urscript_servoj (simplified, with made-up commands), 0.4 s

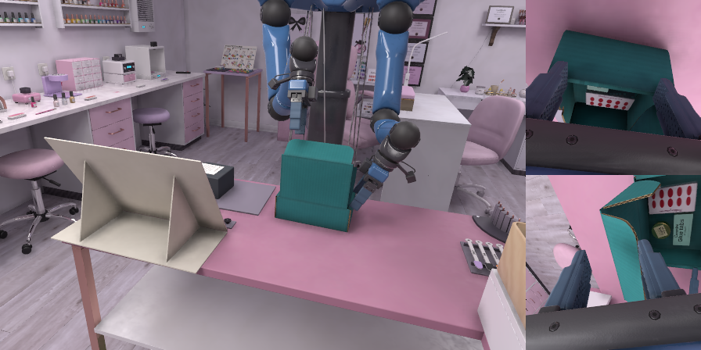R joints -26 25 114 -8 -114 -65, 553 -12 276, 44 7 -90, -90 7 -43, 52. L joints 7 17 87 27 -108 -92, 530 175 81, -2 -43 -90, 100 -4 0, 94. Torso joints 708. Base. Camera 1536 164 546, -89 -25 -39, -28 96 4
right: servoj([-0.4586, 0.4379, 1.9926, -0.1391, -1.9888, -1.1399])
right: rq_move(113)
left: servoj([0.1218, 0.3023, 1.5266, 0.4625, -1.8768, -1.5985])
left: rq_move(0)
set_torso([0.708])
set_base([0.000, 0.000, 0.0000])

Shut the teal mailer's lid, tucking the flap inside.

right: servoj([-0.5649, 0.5803, 1.7544, -0.2473, -1.9786, -1.1071])
left: servoj([0.1126, 0.2973, 1.5045, 0.4499, -1.8500, -1.6092])
set_torso([0.707])
set_base([0.000, 0.000, -0.0003])
